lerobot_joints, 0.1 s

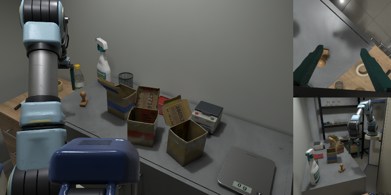R joints 4 41 6 77 -4 62 12, 787 -129 152, 0 1 -100, 17 99 0, 80. Torso joints 685. Camera -226 -242 696, 82 -23 -52, -24 -97 4
{"j1.pos": 3.7, "j2.pos": 41.3, "j3.pos": 6.1, "j4.pos": 77.4, "j5.pos": -4.2, "j6.pos": 61.7, "j7.pos": 12.4, "grip.pos": 100, "t1.pos": 685.2}

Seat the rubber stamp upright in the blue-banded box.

{"j1.pos": 6.0, "j2.pos": 47.4, "j3.pos": 4.7, "j4.pos": 68.5, "j5.pos": -3.4, "j6.pos": 64.4, "j7.pos": 13.2, "grip.pos": 100, "t1.pos": 685.2}
